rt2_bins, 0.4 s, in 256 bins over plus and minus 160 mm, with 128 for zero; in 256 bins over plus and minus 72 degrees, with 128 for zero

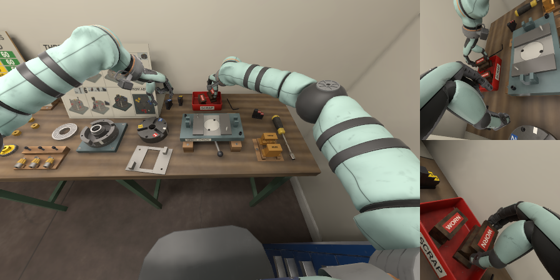R 743 -81 85, 16 5 -99, 95 26 17, 44, tips 13 10 105, 20 67 105, 6 68 105. L 570 111 183, 0 0 -100, -59 81 0, 29, tips 12 -10 104, 12 -68 106, 5 -36 62. Base. Camera 158 -7 490, 59 -7 -80, -9 -100 2

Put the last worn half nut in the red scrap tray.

0 128 128 108 128 127 128 161 128 128 128 128 128 128 128 128 128 128 128 128 128 128 128 163 128 128 128 128 128 128 128 128 128 128 128 128
